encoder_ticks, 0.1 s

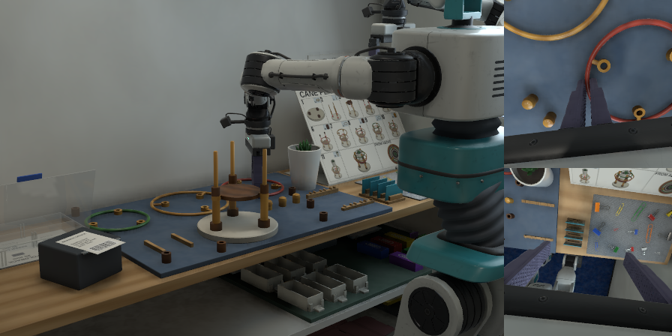R joints 117 46 -94 100 -69 102 -124, 435 -220 304, 0 0 -100, 0 -100 0, 128. L joints 89 14 -112 57 -79 71 -79, 584 126 26, 0 0 -100, 87 -50 0, 8. Torso joints 388. Base. Camera -804 1261 552, 75 -61 -25, -63 -78 0
3375,2574,982,3189,1264,3206,634,128,3057,2207,779,2692,1152,2856,1153,8,388,0,0,2048

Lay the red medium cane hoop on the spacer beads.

3375,2574,982,3190,1264,3206,634,128,3061,2209,780,2696,1153,2859,1154,0,388,0,0,2048
